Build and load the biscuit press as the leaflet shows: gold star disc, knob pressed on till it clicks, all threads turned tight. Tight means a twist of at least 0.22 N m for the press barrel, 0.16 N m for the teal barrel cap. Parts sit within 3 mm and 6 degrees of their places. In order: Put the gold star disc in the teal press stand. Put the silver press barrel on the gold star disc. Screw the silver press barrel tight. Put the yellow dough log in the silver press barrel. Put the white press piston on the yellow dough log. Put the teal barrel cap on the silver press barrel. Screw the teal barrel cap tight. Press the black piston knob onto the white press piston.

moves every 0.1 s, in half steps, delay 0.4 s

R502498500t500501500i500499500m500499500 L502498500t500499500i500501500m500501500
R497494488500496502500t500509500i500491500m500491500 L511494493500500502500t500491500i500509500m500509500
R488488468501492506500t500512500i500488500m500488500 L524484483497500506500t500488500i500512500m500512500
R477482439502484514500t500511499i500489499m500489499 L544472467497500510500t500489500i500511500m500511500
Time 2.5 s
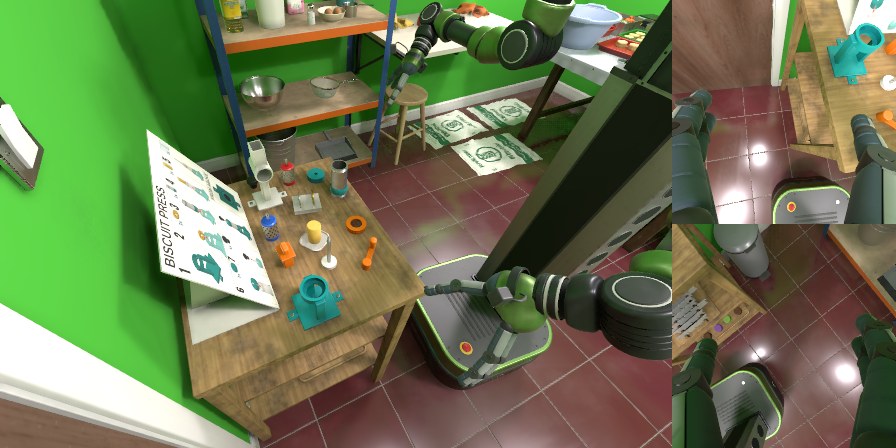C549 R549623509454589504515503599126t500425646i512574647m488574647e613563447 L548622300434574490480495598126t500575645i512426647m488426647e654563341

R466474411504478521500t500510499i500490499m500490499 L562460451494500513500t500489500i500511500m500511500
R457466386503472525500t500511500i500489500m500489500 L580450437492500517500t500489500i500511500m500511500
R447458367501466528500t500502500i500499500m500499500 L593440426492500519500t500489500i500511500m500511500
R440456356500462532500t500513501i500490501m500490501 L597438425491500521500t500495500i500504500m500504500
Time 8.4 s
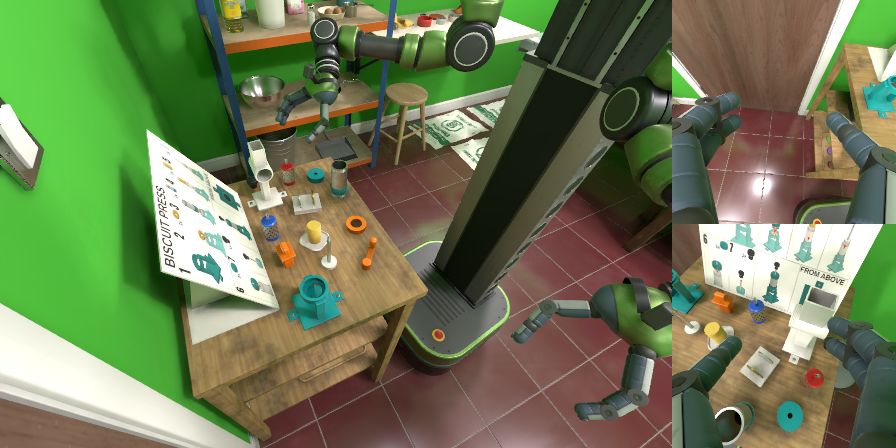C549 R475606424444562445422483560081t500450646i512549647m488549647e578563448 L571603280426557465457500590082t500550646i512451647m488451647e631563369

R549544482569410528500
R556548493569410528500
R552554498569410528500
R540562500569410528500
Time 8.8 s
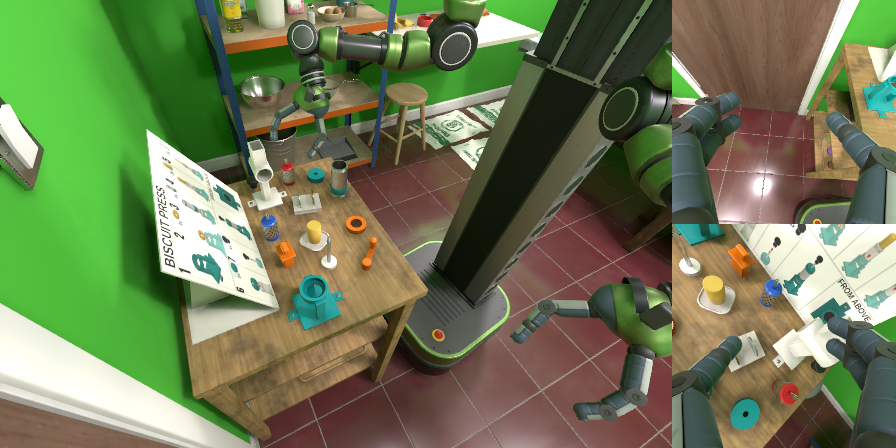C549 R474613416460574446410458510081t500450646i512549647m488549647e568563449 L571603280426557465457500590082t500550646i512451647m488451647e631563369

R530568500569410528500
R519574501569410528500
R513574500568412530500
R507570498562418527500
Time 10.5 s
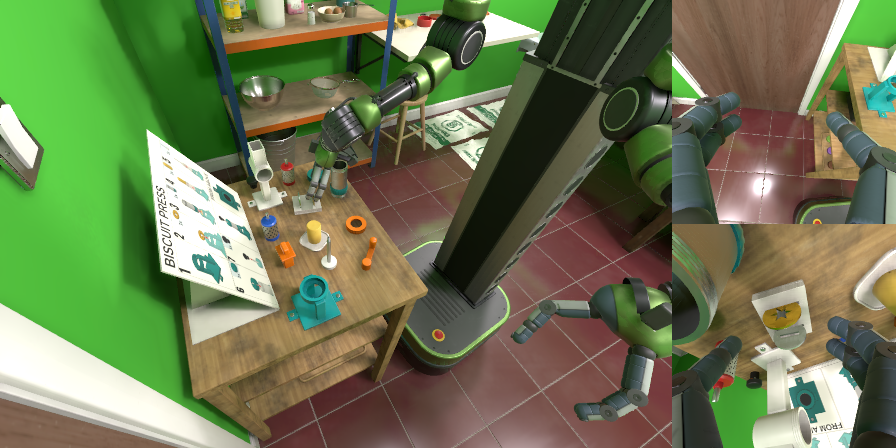C549 R486644415466594493502494400081t500450646i512549647m488549647e571563449 L571603280426557465457500590082t500550646i512451647m488451647e631562369

hold
R499514502
R496528500
R494540500
R494542500
R494538500
R496530500
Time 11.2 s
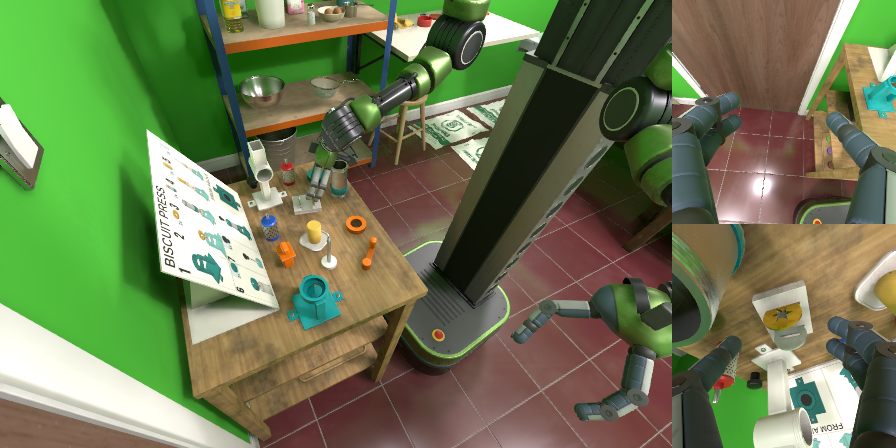C549 R485645415466594493502493400081t500450646i512549647m488549647e571563449 L571603280426557465457500590082t500550646i512451647m488451647e631562369

R497522501
R499514502
hold
hold
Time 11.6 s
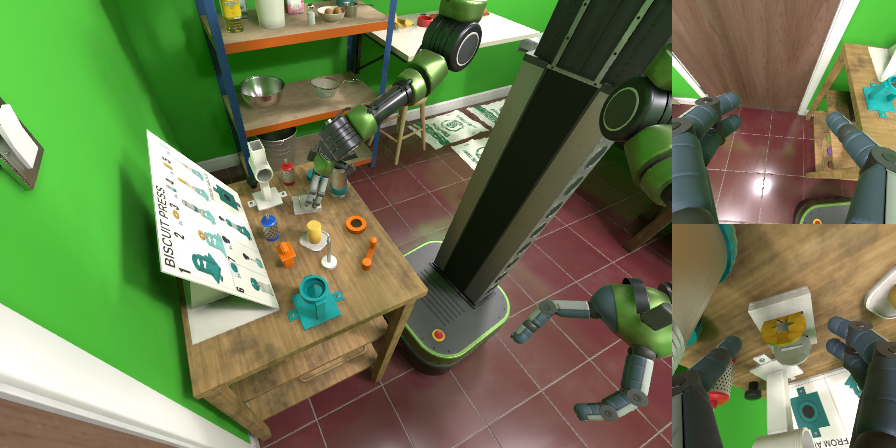C549 R484652415466594493502493400081t500450646i512549647m488549647e568563447 L571603280426557465457500590082t500550646i512451647m488451647e631563369

hold
hold
Rt500517500i500488500
hold
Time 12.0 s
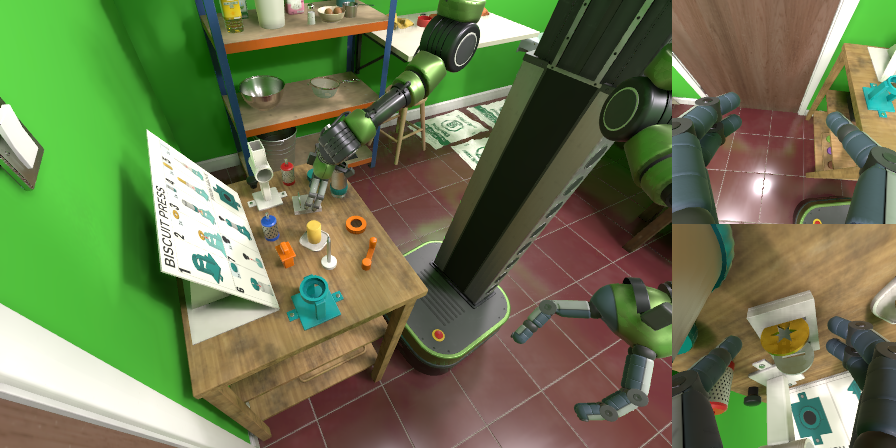C549 R484654415466594493502493400081t500450646i512549647m488549647e566563446 L571603280426557465457500590082t500550646i512451647m488451647e631562369

Rt500516499i500489500
Ri500491500
Ri500491500
Ri500492500
Ri500492500
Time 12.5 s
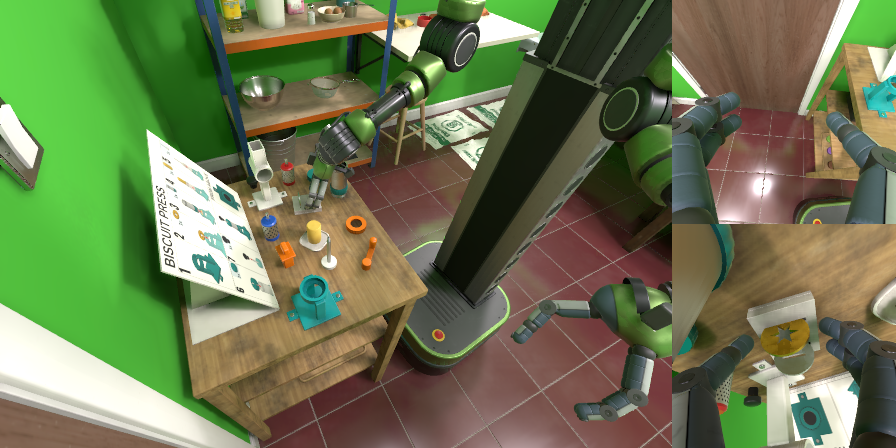C549 R484654415466594493502493400062t500464646i512539647m488549647e566563446 L571603280426557465457500590082t500550646i512451647m488451647e631562369

Ri500492500
Ri500492500
Rt500502501i500493499
hold
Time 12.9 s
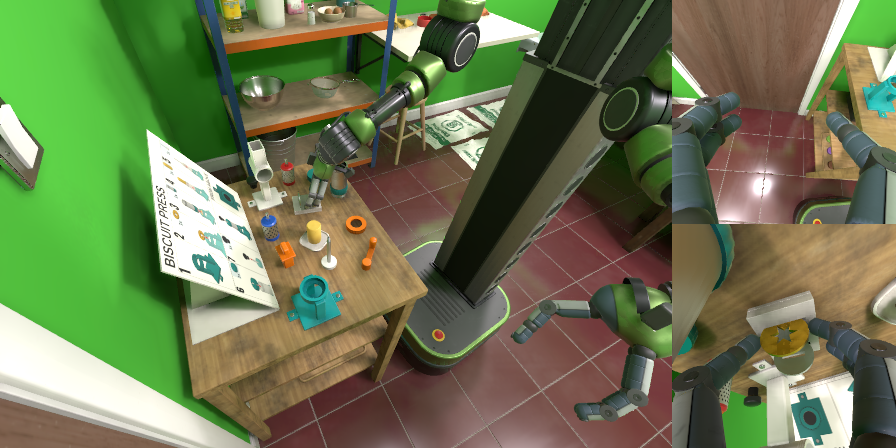C549 R484654415466594493502493400053t500469645i512530647m488549647e566563446 L571603280426557465457500590082t500550646i512451647m488451647e631562369

Rt500505500
Rt500506499
Rt500507498
R500496500
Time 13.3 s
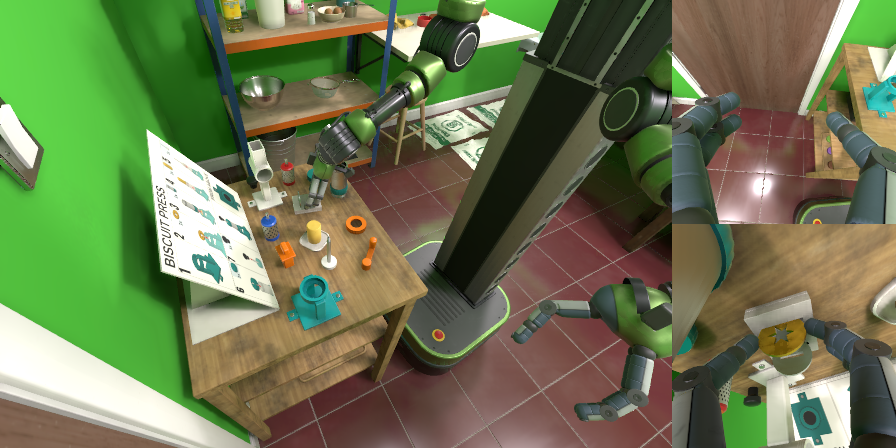C549 R484654415466594493502493400053t500468646i512527648m488549647e566563446 L571603280426557465457500590082t500550646i512451647m488451647e631562369

R501478498
R500454494496504499500
R501434479482520491500
R504422461464538482500
R507418436446558473500
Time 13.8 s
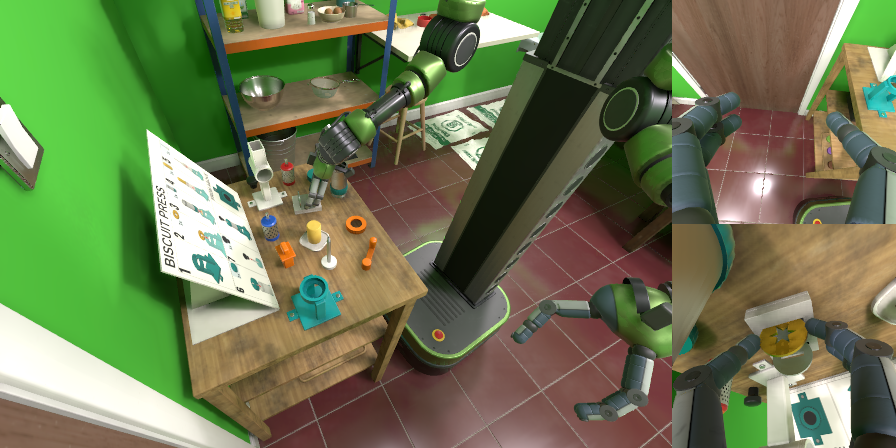C549 R484654415466594493502493400051t500470646i512528648m488549647e566563446 L571603280426557465457500590082t500550646i512451647m488451647e631563369

R508420415433570469500
R507424400425578466500
R508430392422580462500
R512436387422582462500
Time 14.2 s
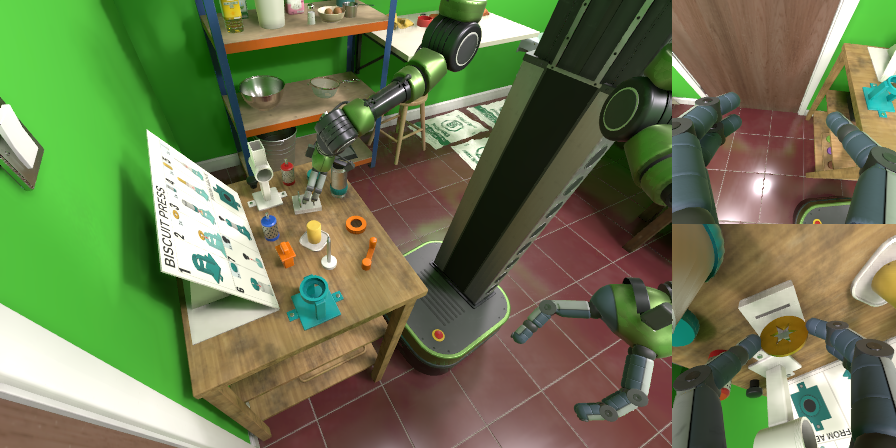C549 R484646412469594489493486401051t500470645i512529648m488549647e567563447 L571603280426557465457500590082t500550646i512451647m488451647e631562369

R514444383420582462500
R515454380420584462500
R514464377420584462500
R515478373420584462500
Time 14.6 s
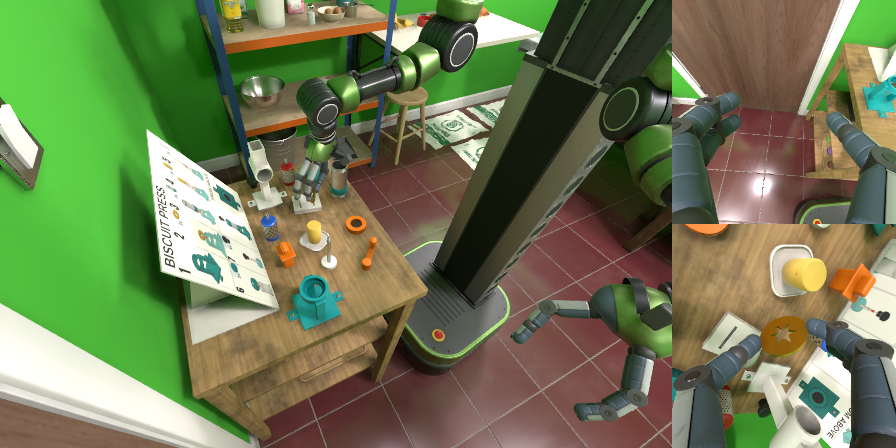C549 R485636399475592468458460418051t500470645i512529648m488549647e564563446 L571603280426557465457500590082t500550646i512451647m488451647e631563369

R516490371418584461500
R518502370418584461500
R518512372419584459500
R517522380425580461500
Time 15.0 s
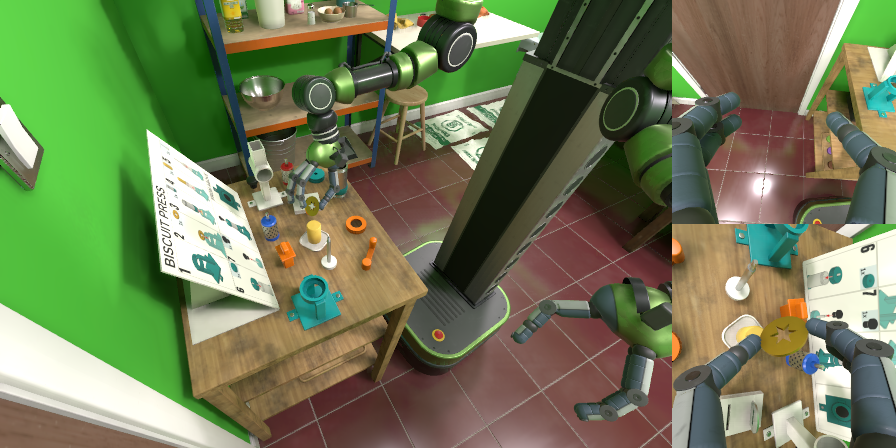C549 R487627378470576442419447473051t500470645i512529648m488549647e565563446 L571603280426557465457500590082t500550646i512451647m488451647e631562369

R515528390430574465500
R513534407439568469500
R510536422448560472500
R509540441460550476500
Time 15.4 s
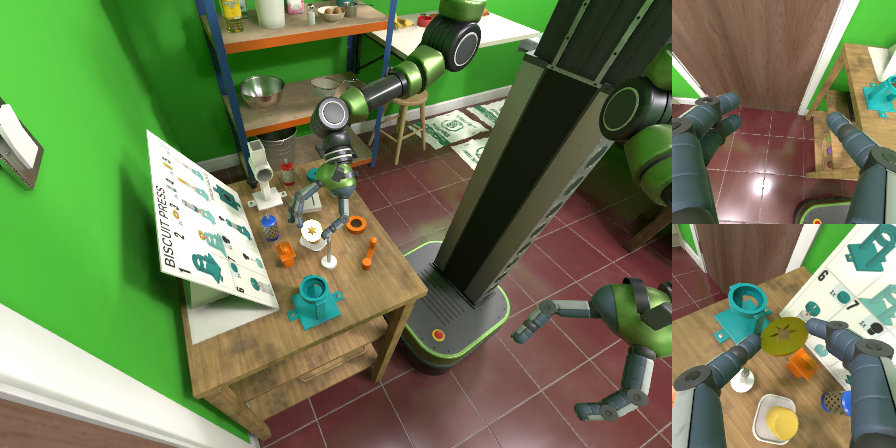C549 R489625356455555430411466531051t500470645i512529648m488549647e567563447 L571603280426557465457500590082t500550646i512451647m488451647e631562369

R508538456468540482500
R506540472477528487500
R504540484484520492500
R502532494
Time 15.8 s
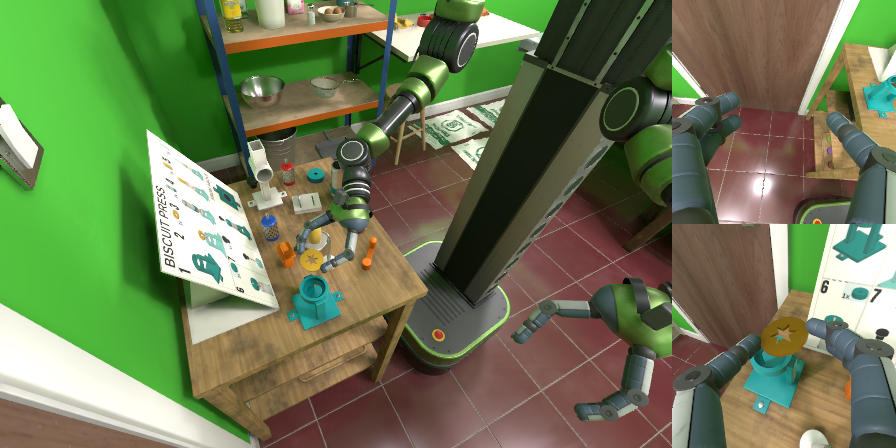C549 R491628339437539433427499568051t500470645i512529648m488549647e564563443 L571603280426557465457500590082t500550646i512451647m488451647e631562369

hold
hold
hold
hold
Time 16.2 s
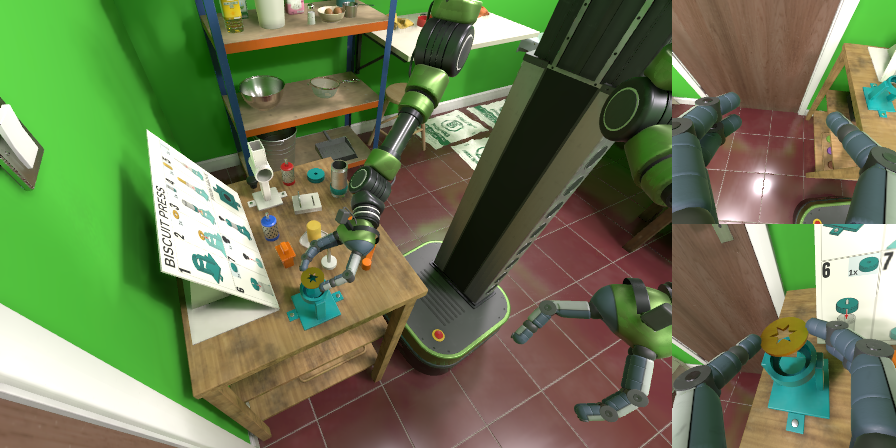C549 R491634333429535439441516579051t500470645i512529648m488549647e559561434 L571603280426557465457500590082t500550646i512451647m488451647e631562369

hold
R503510499497508501500
R504520500495514502500
R504524500495514502500
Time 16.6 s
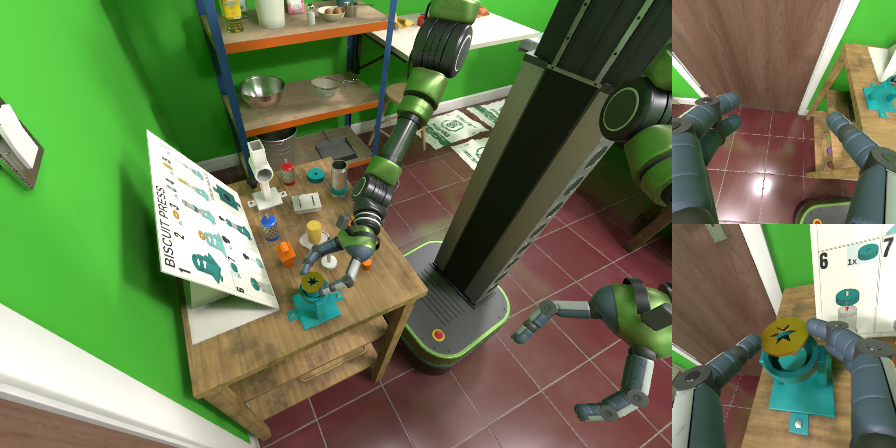C549 R491637333427534440443518580051t500470645i512529648m488549647e558561431 L571603280426557465457500590082t500550646i512451647m488451647e631562369

R503522503497510501500
R501514503
hold
hold
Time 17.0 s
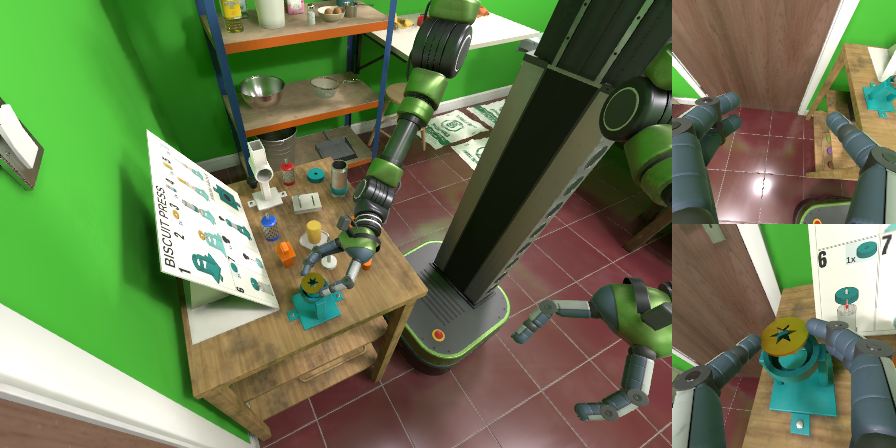C549 R492638333426533442445518581051t500470645i512529648m488549647e556560428 L571603280426557465457500590082t500550646i512451647m488451647e631562369

R501500503
hold
hold
hold
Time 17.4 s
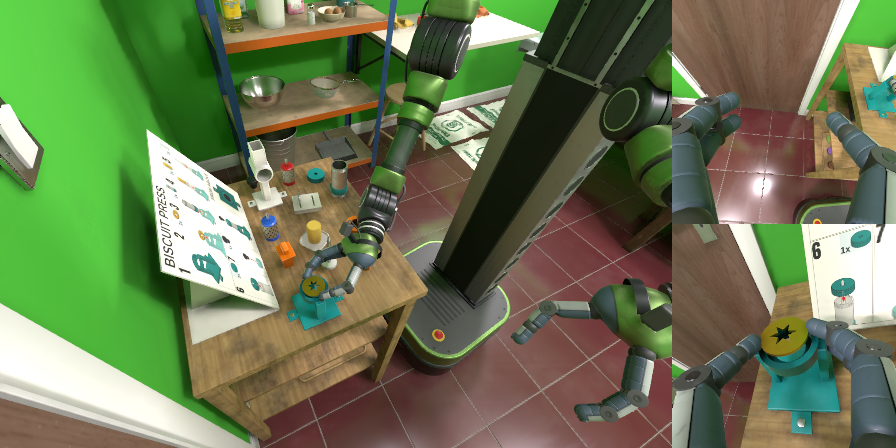C549 R492641333423532445448519583051t500470645i512529648m488549647e554558423 L571603280426557465457500590082t500550646i512451647m488451647e631562369

Rt500493500i500509500
Rt500488500
Rt500487500i500510500
Rt500494500
Rt500501500i500502499
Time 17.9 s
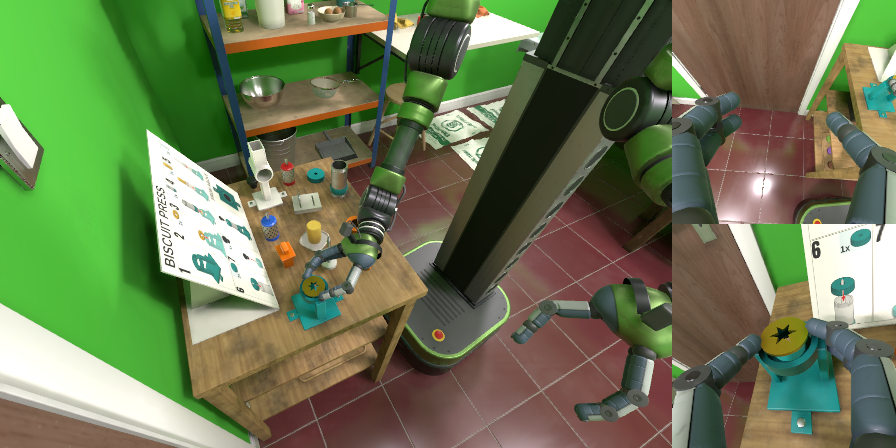C549 R492641333423532445448519583052t500470645i512529648m488549647e553558422 L571603280426557465457500590082t500550646i512451647m488451647e631562369

Ri500499499
hold
hold
hold
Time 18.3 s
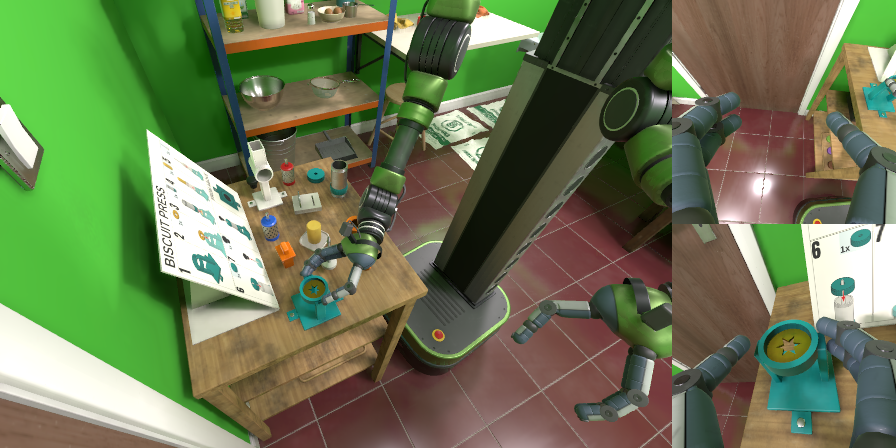C549 R492641333423532445448519583068t500459645i512539648m488549647e553558422 L571603280426557465457500590082t500550646i512451647m488451647e631562369

R509490505t500490500i500510500m500499500
R516476508499498502500
R520444510500494511500
R517408506499490525500
R506374496502484548500
R496352483500480568500
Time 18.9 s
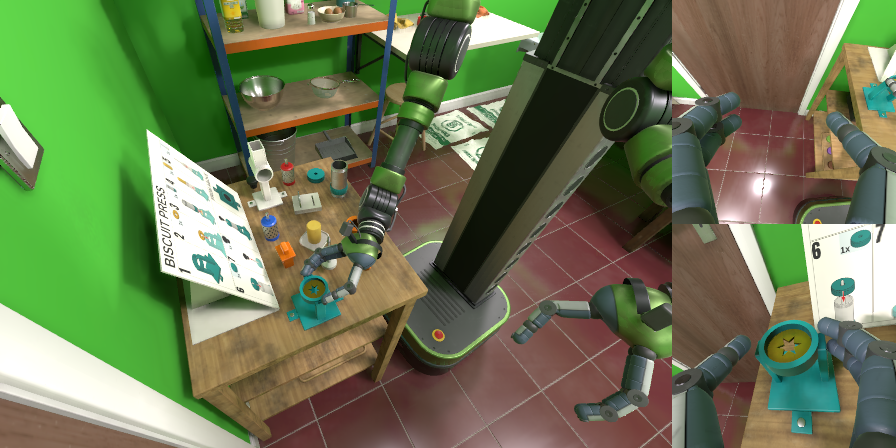C549 R492641333423532445448519583072t500456646i512542647m488549647e554558423 L571603280426557465457500590082t500550646i512451647m488451647e631562369

R489340472502474586500
R487336465503470599500
R496340464508468610500
R506348468511468615500
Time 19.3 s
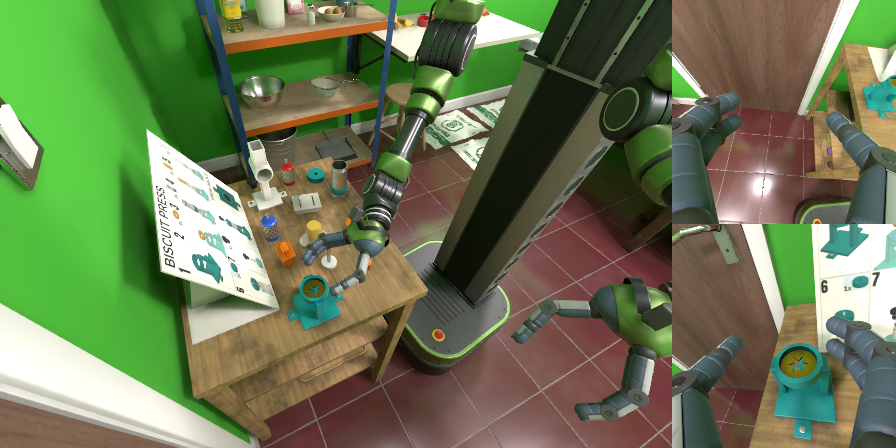C549 R494627333422521440441510580079t500451646i512547647m488549647e562562435 L571603280426557465457500590082t500550646i512451647m488451647e631562369

R515364476514468618500
R522380481518468618500
R526402488522468617500
R527422495524470618500
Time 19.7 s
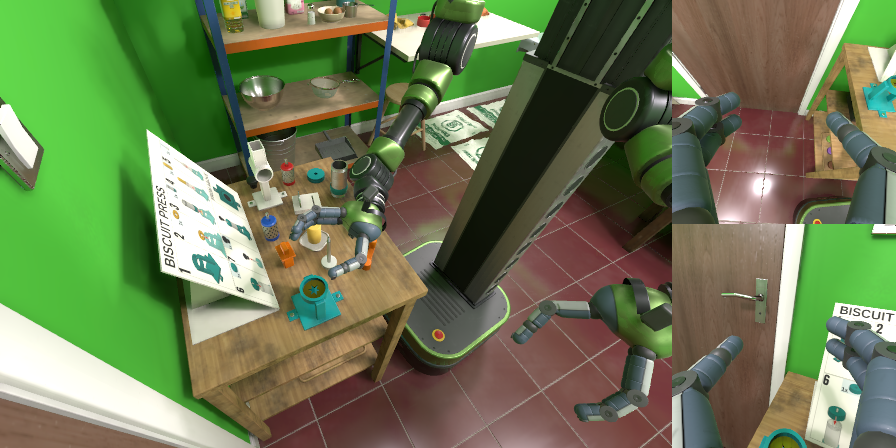C549 R492604328429488430433480571079t500451646i512547647m488548647e563563439 L571603280426557465457500590082t500550646i512451647m488451647e631563369

R526448505530470616500
R522472517534470615500
R519506535544470612500
R516538555549472608500
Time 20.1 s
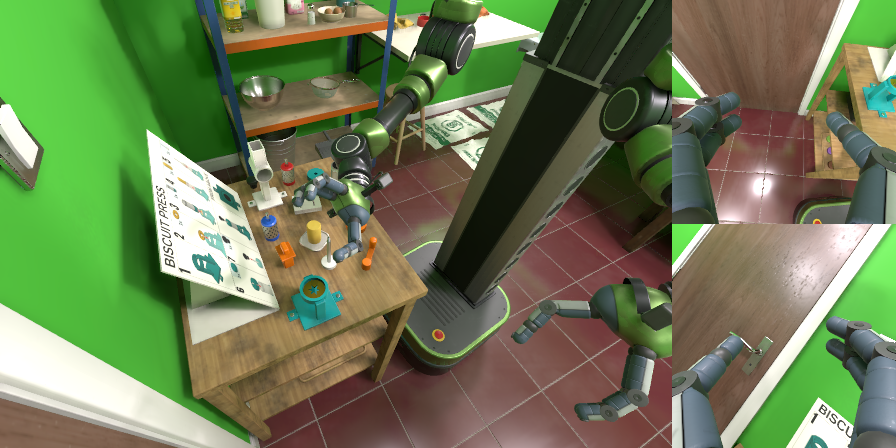C549 R496582323465458416453430555079t500451646i512547647m488548647e562563439 L571603280426557465457500590082t500550646i512451647m488451647e631562369

R516574578557472598500
R514598599563474590500
R512610616565474578500
R509612625566476569500
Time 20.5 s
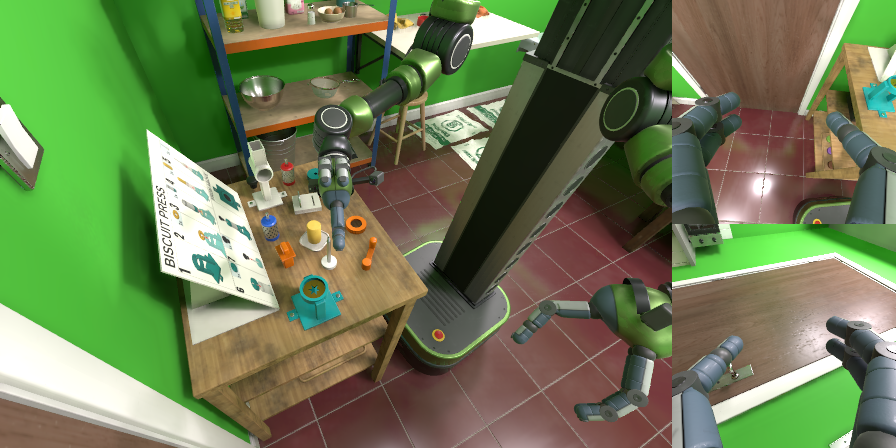C549 R501578326505466406499406534080t500451646i512547647m488548647e561562440 L571603280426557465457500590082t500550646i512451647m488451647e631562369

R504608632566478559500
R501602639566478552500
R497592644566480546500
R495582650568482542500
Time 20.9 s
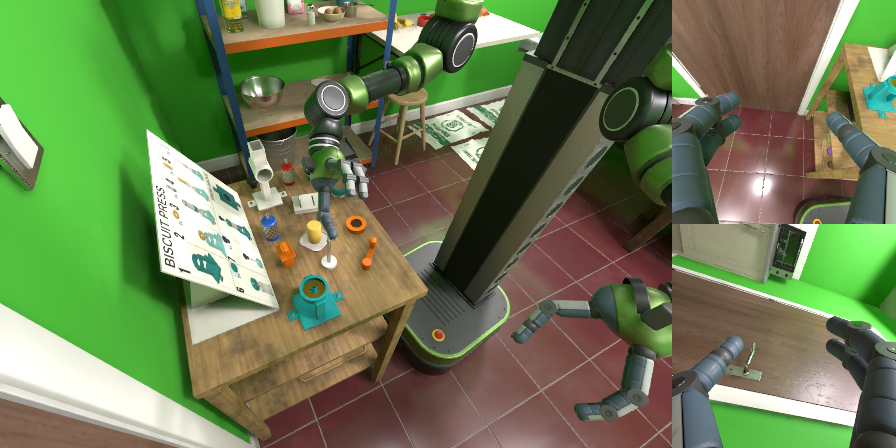C549 R504593340527506404541409506080t500451646i512547647m488548647e564563445 L571603280426557465457500590082t500550646i512451647m488451647e631562369

R495570656568482536500
R494558660567484531500
R496546665567486527500
R497536668566488524500
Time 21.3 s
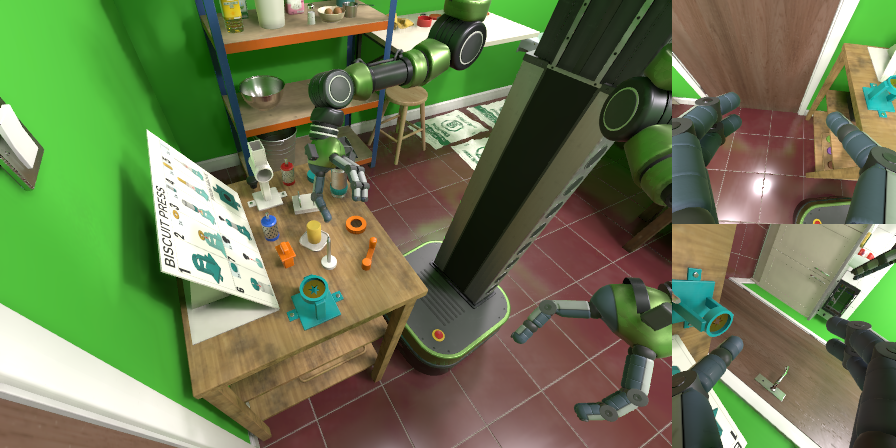C549 R504610362530546417566427483080t500451646i512547647m488548647e571563449 L571603280426557465457500590082t500550646i512451647m488451647e631562369

R501526669567488521500
R503516670567490516500
R506510660563492513500
R508510644556494510500
